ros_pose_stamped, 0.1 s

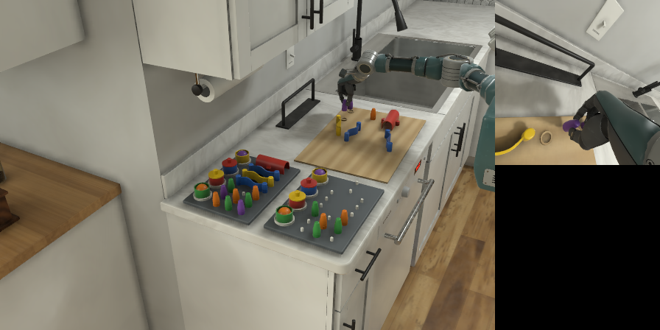R 703 -485 68, 0 0 -100, 87 -50 0, 5, tips 15 32 124, 16 60 125, 7 44 70, -10 40 62, -21 39 56. Base. Camera -31 1332 955, 48 -71 -52, -84 -53 -5
pose: {position: {x: 0.7034, y: -0.4854, z: 0.0681}, orientation: {x: 0.865, y: 0.501, z: 0.002, w: 0.001}}
gripper: {position: 0.0051}
thumb: {thumb_x: 0.0151, thumb_y: 0.0318, thumb_z: 0.1240}
index: {index_x: 0.0160, index_y: 0.0602, index_z: 0.1248}
middle: {middle_x: 0.0066, middle_y: 0.0436, middle_z: 0.0701}
ring: {ring_x: -0.0097, ring_y: 0.0404, ring_z: 0.0621}
little: {little_x: -0.0206, little_y: 0.0390, little_z: 0.0563}
base: {forward: 0.0000, left: 0.0000, turn_left: 0.000}

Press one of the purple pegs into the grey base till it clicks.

pose: {position: {x: 0.6952, y: -0.4535, z: 0.1039}, orientation: {x: 0.851, y: 0.525, z: 0.000, w: 0.001}}
gripper: {position: 0.0000}
thumb: {thumb_x: 0.0159, thumb_y: 0.0417, thumb_z: 0.1213}
index: {index_x: 0.0173, index_y: 0.0511, index_z: 0.1219}
middle: {middle_x: 0.0066, middle_y: 0.0436, middle_z: 0.0671}
ring: {ring_x: -0.0097, ring_y: 0.0404, ring_z: 0.0591}
little: {little_x: -0.0201, little_y: 0.0399, little_z: 0.0544}
